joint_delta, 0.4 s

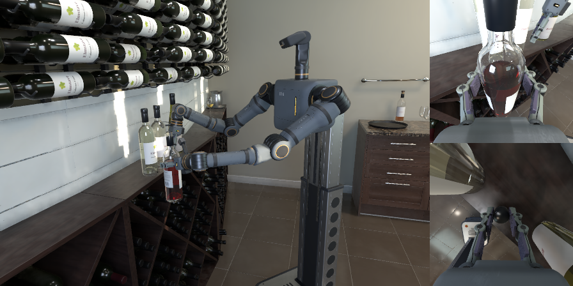R joints 32 34 86 33 -103 -1, 586 -418 1122, 26 -1 -96, -2 -100 0, 31. L joints 48 -13 43 65 -69 -82, 680 -123 1157, 22 -94 -26, -97 -23 1, 72. Torso joints 887. Camera 1025 1054 1568, -42 -87 -26, -90 44 -4

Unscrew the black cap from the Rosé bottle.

R473494486491540500519 L537489496495475523491
